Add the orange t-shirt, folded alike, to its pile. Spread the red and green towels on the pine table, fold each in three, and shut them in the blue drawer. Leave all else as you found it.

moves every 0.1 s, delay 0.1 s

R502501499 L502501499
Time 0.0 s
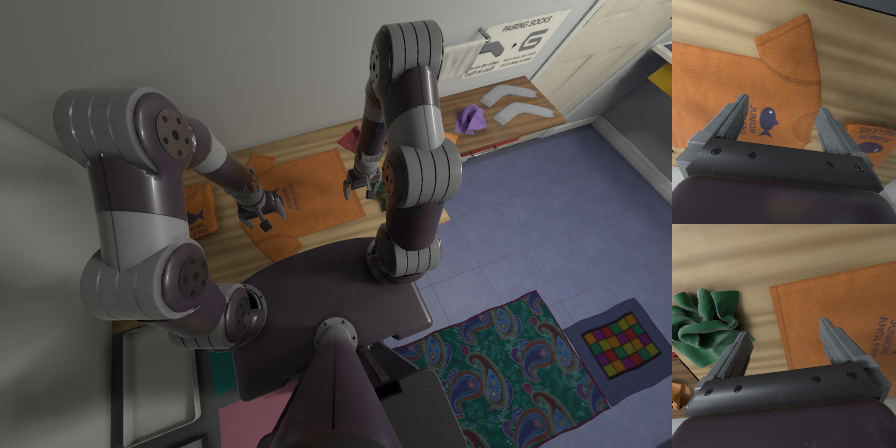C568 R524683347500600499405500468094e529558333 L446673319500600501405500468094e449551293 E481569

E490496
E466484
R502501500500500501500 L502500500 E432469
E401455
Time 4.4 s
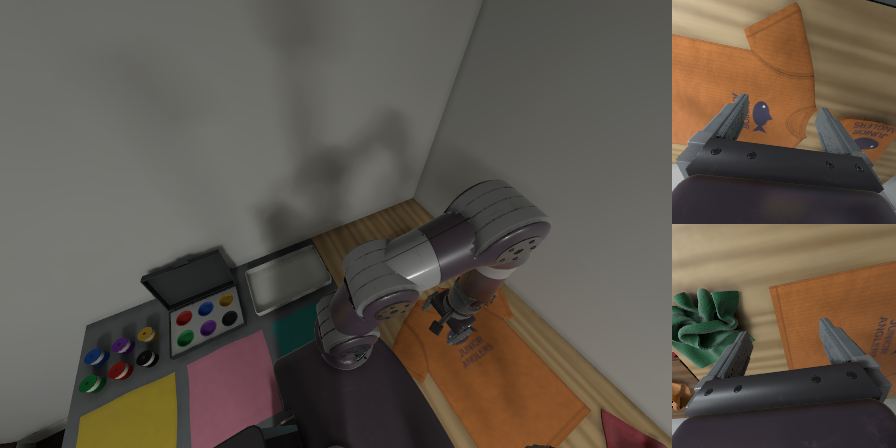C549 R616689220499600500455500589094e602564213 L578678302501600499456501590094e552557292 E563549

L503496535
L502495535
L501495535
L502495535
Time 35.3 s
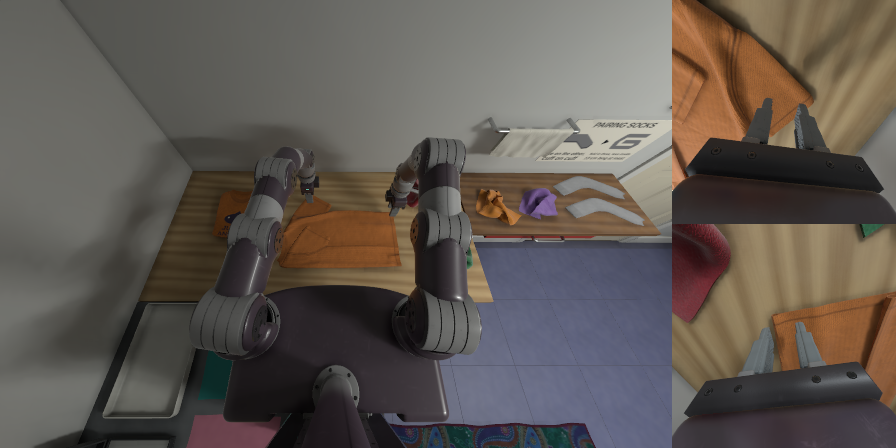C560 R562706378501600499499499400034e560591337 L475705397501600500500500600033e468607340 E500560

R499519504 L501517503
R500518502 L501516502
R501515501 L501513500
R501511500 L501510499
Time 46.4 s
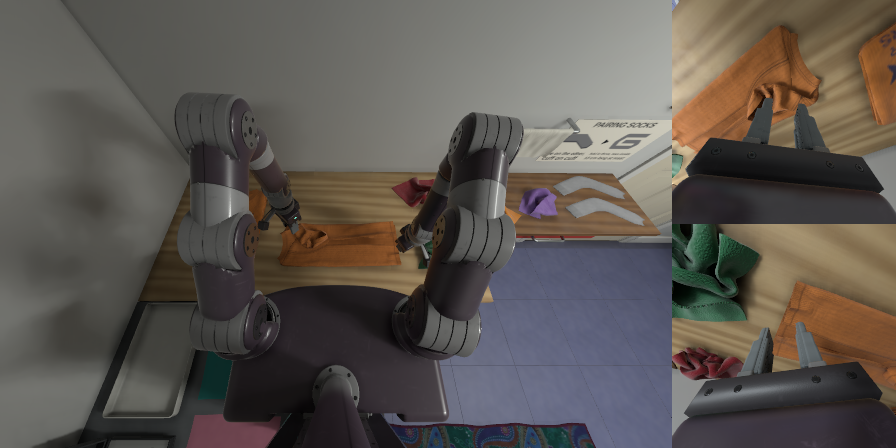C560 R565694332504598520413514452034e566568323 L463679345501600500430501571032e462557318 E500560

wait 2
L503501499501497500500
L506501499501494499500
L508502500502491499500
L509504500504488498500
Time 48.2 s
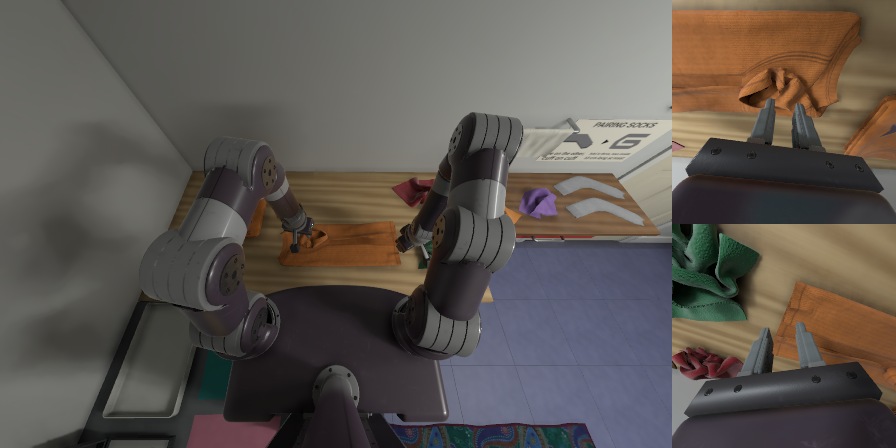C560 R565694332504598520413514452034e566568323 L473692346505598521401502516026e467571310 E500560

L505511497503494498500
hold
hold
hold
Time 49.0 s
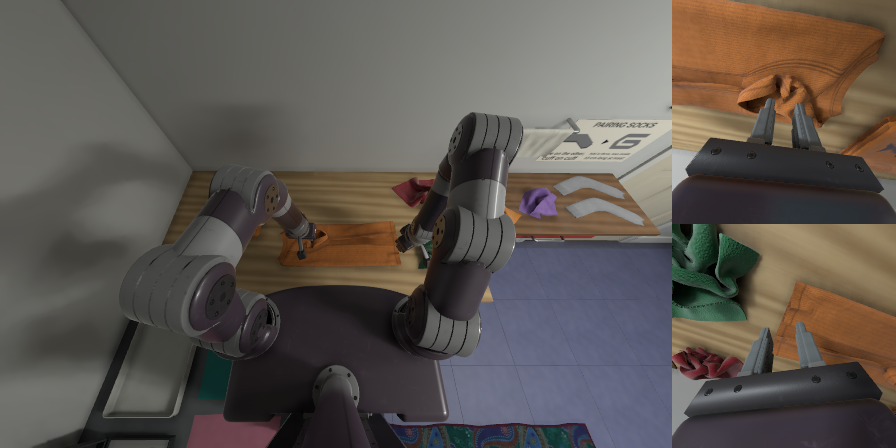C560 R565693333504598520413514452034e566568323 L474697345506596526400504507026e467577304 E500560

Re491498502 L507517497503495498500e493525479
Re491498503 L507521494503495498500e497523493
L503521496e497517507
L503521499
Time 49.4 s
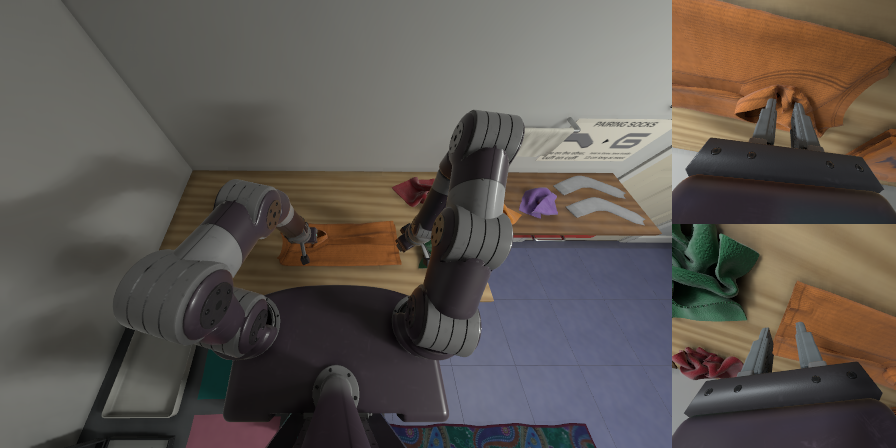C560 R565693333504598520413514452034e566568324 L476703344506595530400506502023e467583301 E500560

L504517500
L505508499
hold
hold
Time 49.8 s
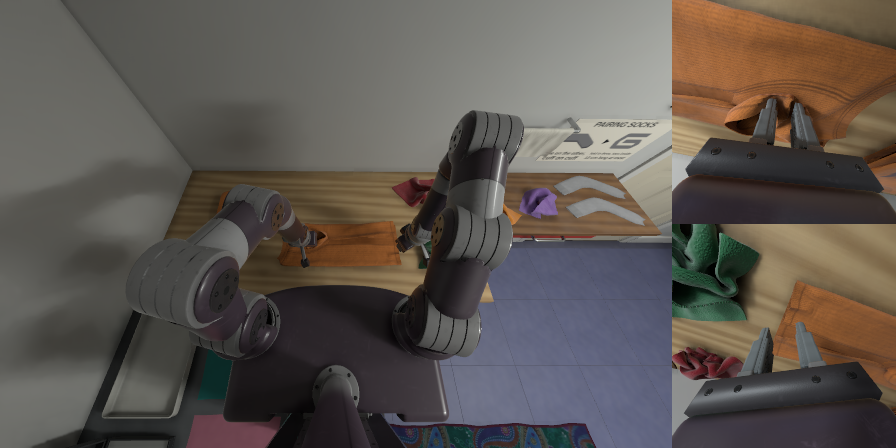C560 R565693332504598520413514452034e566568324 L475709344508595530400508502023e467589303 E500560

hold
hold
hold
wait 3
L504501498500500500490
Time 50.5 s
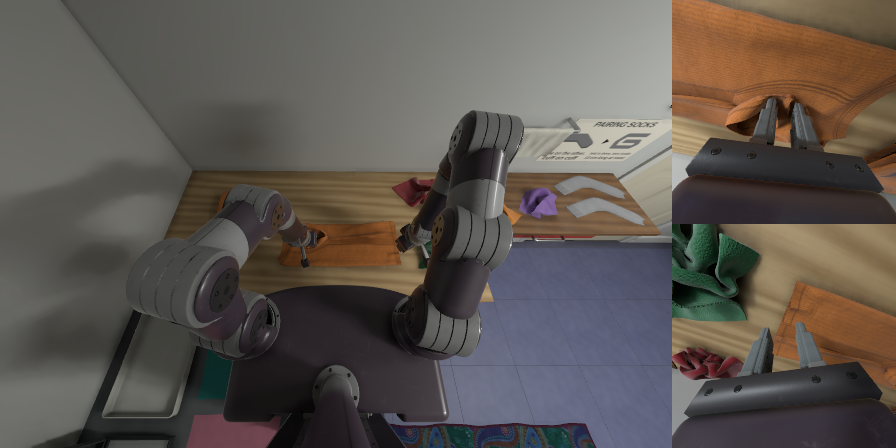C560 R565693333504598520413514452034e566568324 L475709344508595530400508502023e467589303 E500560

L504501498500500500490
L503500499501500501491
L503500499501500501493
L503501498
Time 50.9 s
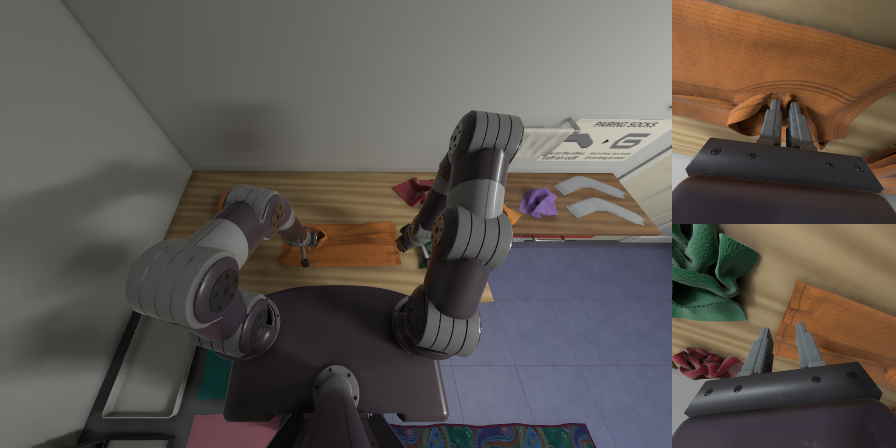C560 R565693333504598520413514452034e566568324 L476709344508595530400508502006e467589303 E500560

L503501498500500500495
L503501498
hold
L503500498
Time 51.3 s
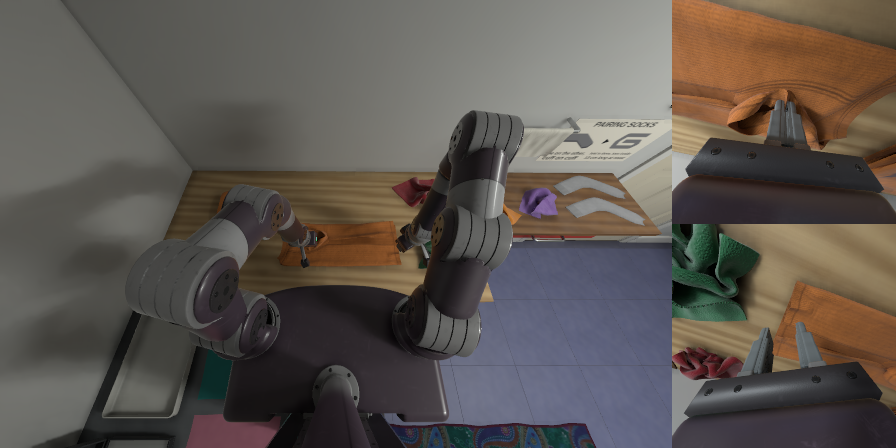C560 R565693333504598520413514452034e566568324 L476709344509595530400508502003e467589303 E500560

L502498495501499501500e498497503
Re491498500 L501497492e498494504
L500496489502500501500e497493501
R501501499e491498499 L501496486503500500500e497493500
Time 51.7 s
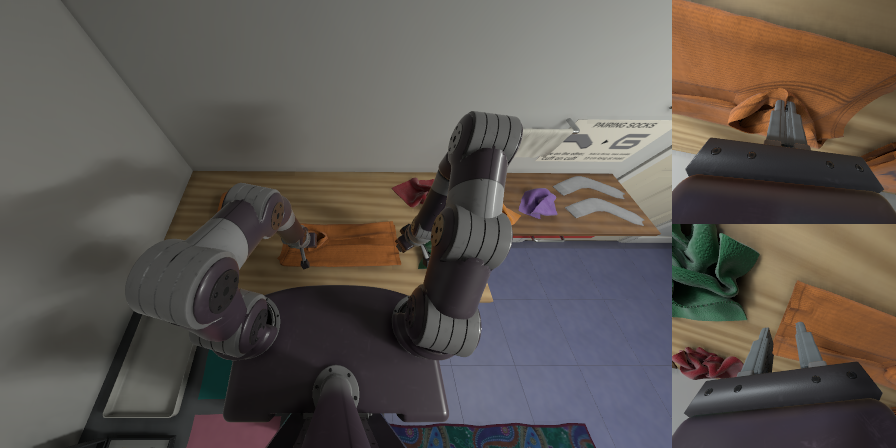C560 R565694333504598520413514452034e566568324 L475708342508595531400508501003e468588303 E500560

Re490498499 L501498484504500499500e497495502
L501501484505500499500e496500502
Re491498502 L501502487504500499500e496502503
L501504490503500499500e495504503
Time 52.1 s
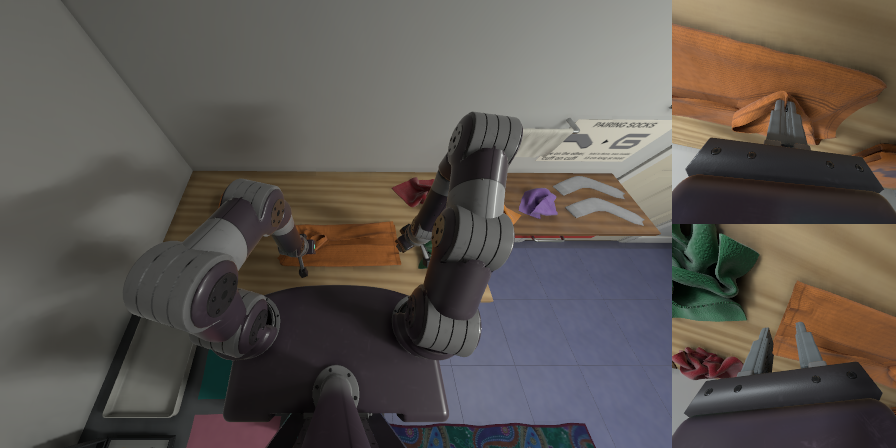C560 R565694333504598520413514452034e566569324 L475707336509593536400509502003e468586303 E500560

Re491498500 L501504492e495505504
L501503495501500500500e495503504
L501502497e494502503
Le494501502
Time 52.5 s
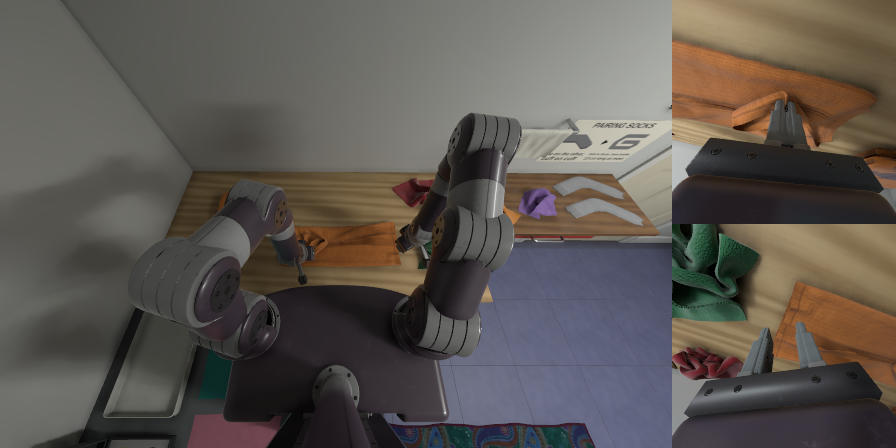C560 R565694333504598520413514452034e566569324 L474709333510591539401510502003e469587304 E500560

hold
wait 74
Re491498500 L502494508e494495507
Re491498499 L503487517e493488510
Re491498498 L503486519500500501500e493488507
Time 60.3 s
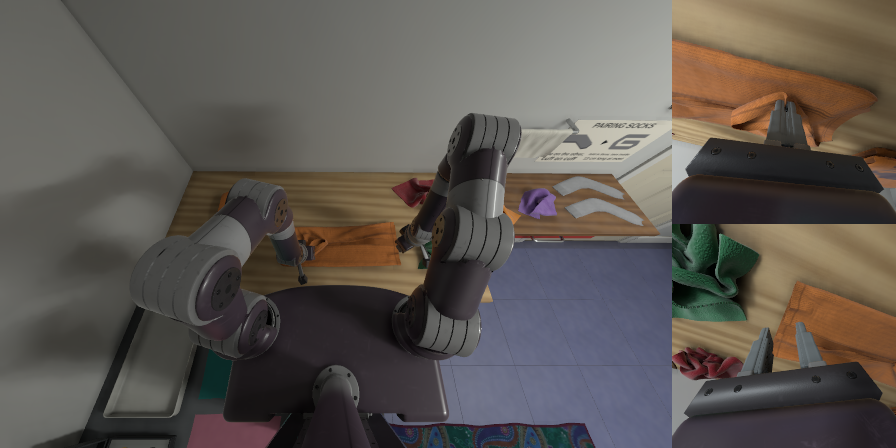C560 R565694333504598520413514452034e566569324 L474708335510591539401510502003e469586305 E500560

L502487518
L501486519502500501500
L501486518503500500500
L502489515503500500500
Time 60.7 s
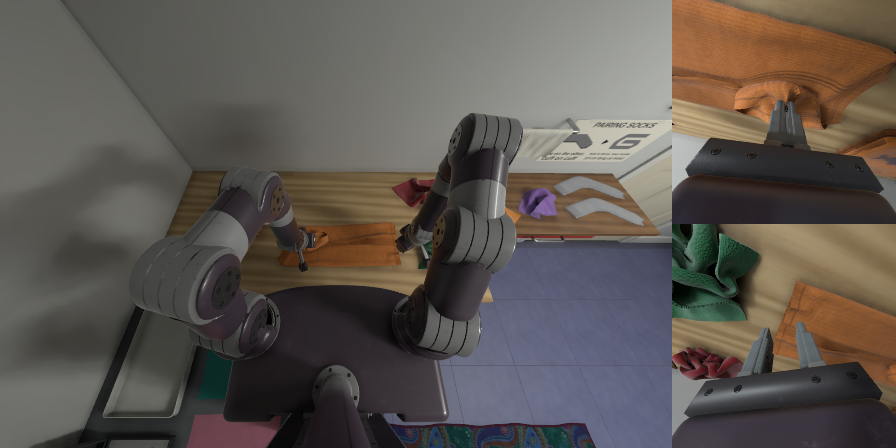C560 R565694333504598520413514452034e566569323 L475701343509591540400509502003e468580306 E500560

L502493510
L502500502502500500500
L501507493503500500500
L501512487503500499500
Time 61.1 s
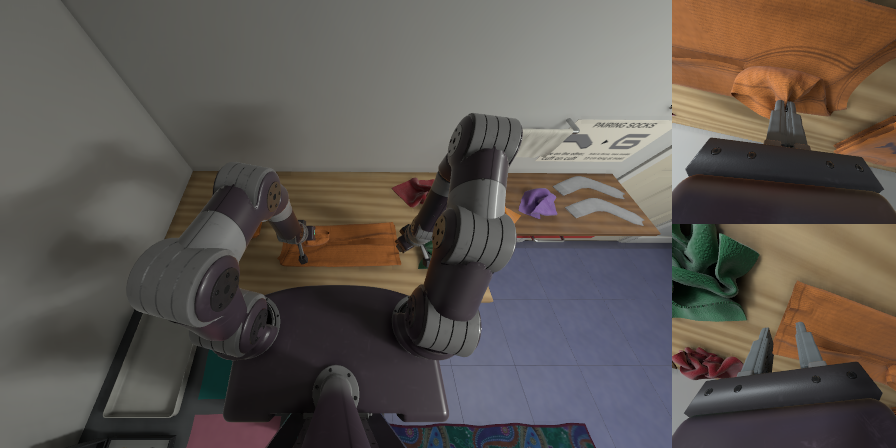C560 R565694333504598520413514452034e566569323 L475698348510590543400509503003e468579306 E500560

L501514485502500499500
L501515486502500500500
L501514490502500500500
L501514491502500499500
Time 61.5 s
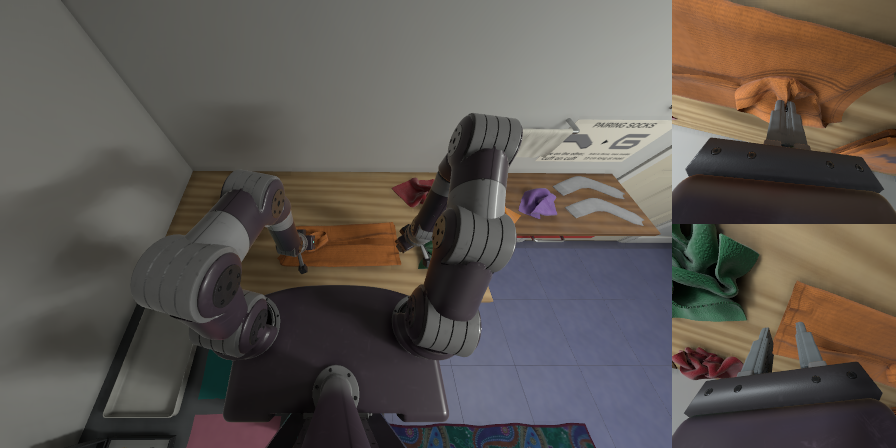C560 R565694333504598520413514452034e566569323 L475704342510588546401510503003e469584307 E500560

L501512492503500499500
L501508495
hold
hold
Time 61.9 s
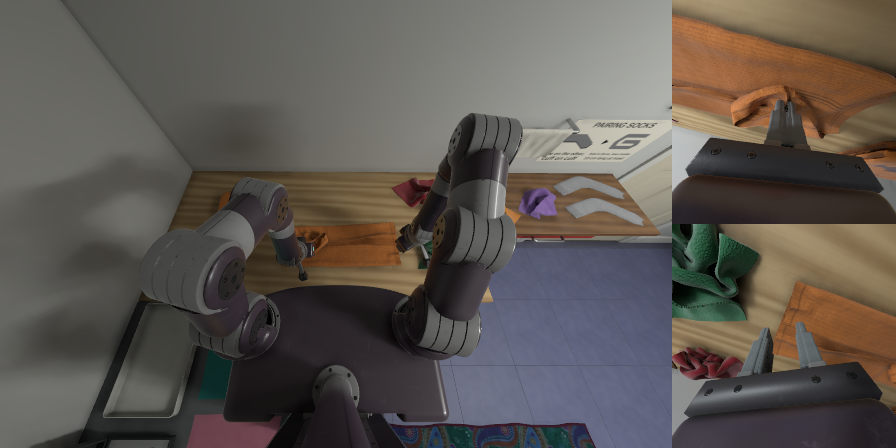C560 R565694333504598520413514452034e566569323 L474708339511586549401511503003e469589307 E500560

hold
hold
hold
L502500499500500500521
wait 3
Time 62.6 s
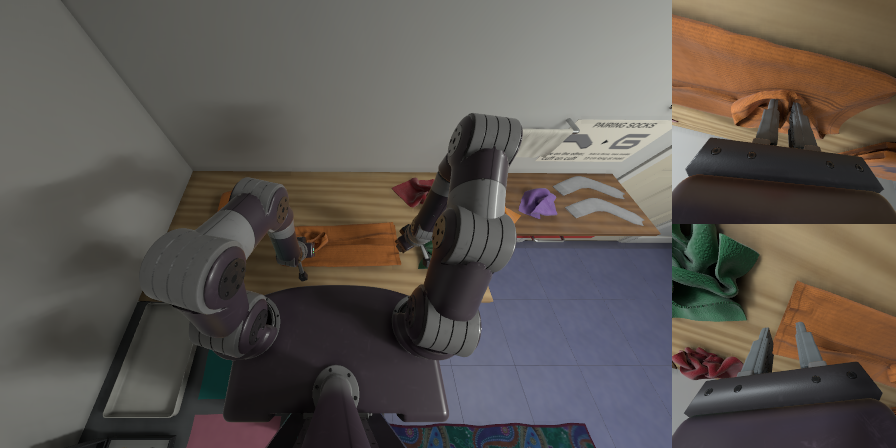C560 R565694333504598520413514452034e566569323 L474708339512586549401511503024e469589307 E500560

L501499498498500500500
L501495495496500500500
L502487494493500500500
L504479494490500500503
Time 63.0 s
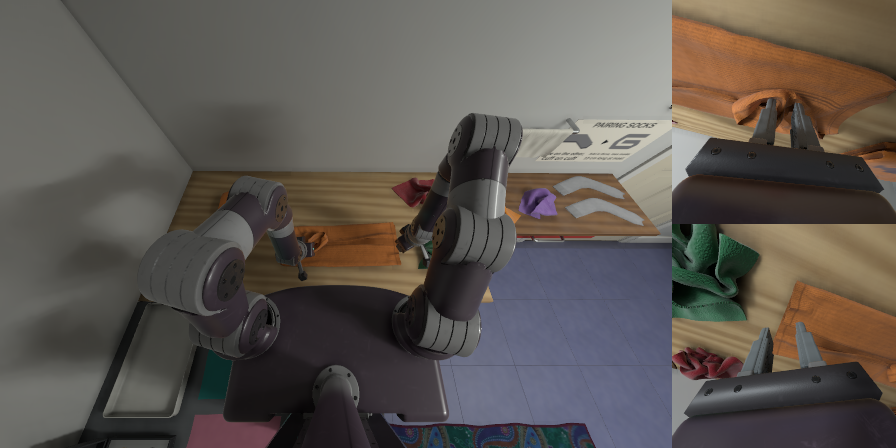C560 R565694332504598520413514452034e566569323 L474707338512588546401512503024e469587307 E500560

L506472497489500501505
L511469502490501502500
L517472507491501502500
L524479510490500503500
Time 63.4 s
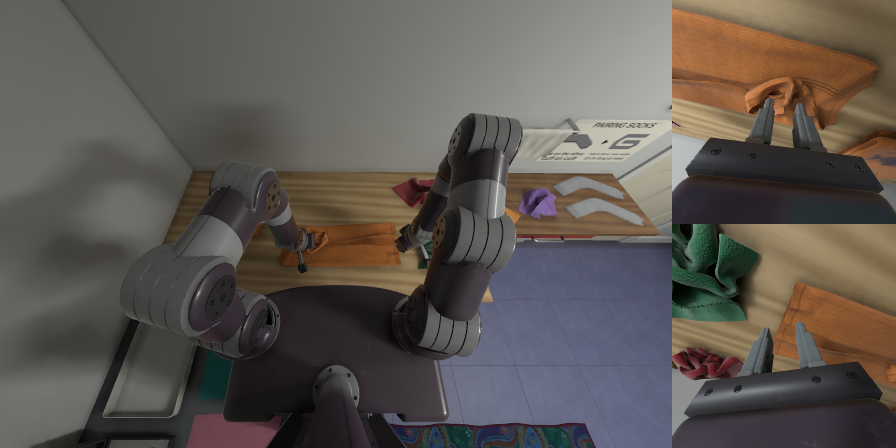C560 R565694333504598520413514452034e566569323 L477696338511594533401511502029e469574304 E500560

L528486513490500503503
L530492514491500503500
L530496514492500503500
L531497515493501503500
